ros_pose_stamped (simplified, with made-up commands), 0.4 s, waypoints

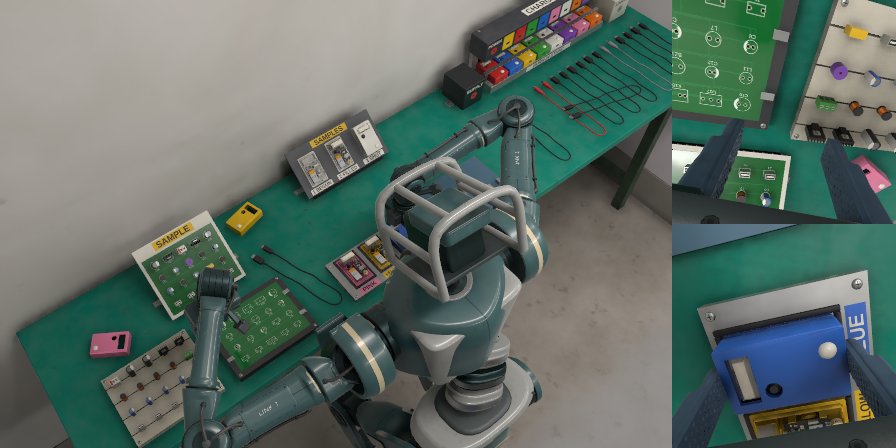R 315 -148 43, 1 0 -100, -100 0 -1, 87. L 344 392 133, 22 13 -97, -1 99 14, 60. Base. Camera -417 558 1474, 49 -33 -81, -60 -80 -3
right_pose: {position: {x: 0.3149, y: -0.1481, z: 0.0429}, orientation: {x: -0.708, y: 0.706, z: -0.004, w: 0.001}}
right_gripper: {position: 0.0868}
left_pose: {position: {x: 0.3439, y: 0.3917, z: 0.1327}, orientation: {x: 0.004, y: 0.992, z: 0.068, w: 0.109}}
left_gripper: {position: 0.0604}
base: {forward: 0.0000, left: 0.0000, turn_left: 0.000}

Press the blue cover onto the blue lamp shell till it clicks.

right_pose: {position: {x: 0.3149, y: -0.1481, z: 0.0347}, orientation: {x: -0.708, y: 0.706, z: -0.001, w: 0.002}}
right_gripper: {position: 0.0769}
left_pose: {position: {x: 0.3438, y: 0.3918, z: 0.1325}, orientation: {x: 0.004, y: 0.992, z: 0.068, w: 0.109}}
base: {forward: -0.0002, left: 0.0000, turn_left: 0.000}
